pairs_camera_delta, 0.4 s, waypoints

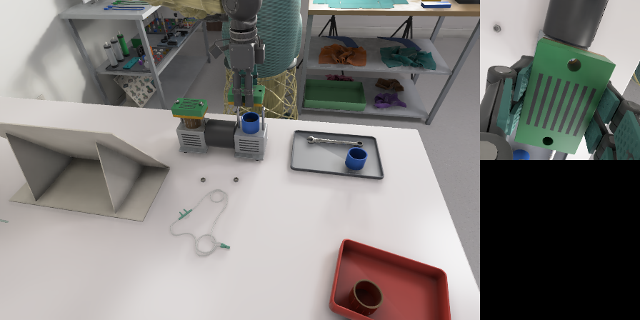R 17 -180 743, 5 71 70, 20 -70 69, 58. Base. Camera 603, -5 -70 -71

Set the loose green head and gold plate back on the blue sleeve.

position x=+9 y=+10 z=+7 grip=-10 | base forward=+0 left=+0 turn_left=+0.0
